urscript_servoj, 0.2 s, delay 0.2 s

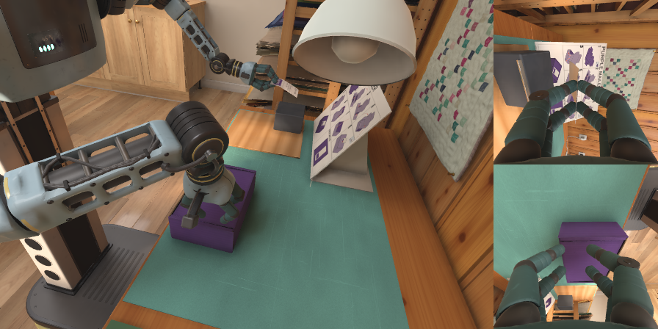R joints 45 39 -51 99 71 -86 -134, 479 -121 850, 1 34 -94, -100 2 0, 29, tips 19 -23 131, 19 23 131, -19 23 131, -19 -23 131. L joints 65 93 -113 91 -94 -39 3, 493 551 885, 98 0 -17, 17 0 98, 0, tips 19 8 130, 19 -3 130, -19 -5 130, -19 7 130. Torso joints 677. Base. Camera 601 -494 1246, -14 79 -59, 97 22 7
servoj([0.7908, 0.6839, -0.8945, 1.7197, 1.2463, -1.4955, -2.3338]) # right
rq_move(188) # right
set_thumb([0.019, -0.023, 0.131]) # right
set_index([0.019, 0.023, 0.131]) # right
set_middle([-0.019, 0.023, 0.131]) # right
set_ring([-0.019, -0.023, 0.131]) # right
servoj([1.1319, 1.6302, -1.9778, 1.5897, -1.6428, -0.6746, 0.0565]) # left
rq_move(255) # left
set_thumb([0.019, 0.008, 0.130]) # left
set_index([0.019, -0.003, 0.130]) # left
set_middle([-0.019, -0.005, 0.130]) # left
set_ring([-0.019, 0.007, 0.130]) # left
set_torso([0.677])
set_base([0.000, 0.000, 0.0000])

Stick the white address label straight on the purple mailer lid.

rq_move(187) # right
servoj([1.1303, 1.6327, -1.9791, 1.5958, -1.6400, -0.6780, 0.0510]) # left
set_thumb([0.019, -0.002, 0.125]) # left
set_index([0.019, 0.014, 0.121]) # left
set_middle([-0.019, 0.010, 0.121]) # left
set_ring([-0.019, -0.010, 0.121]) # left
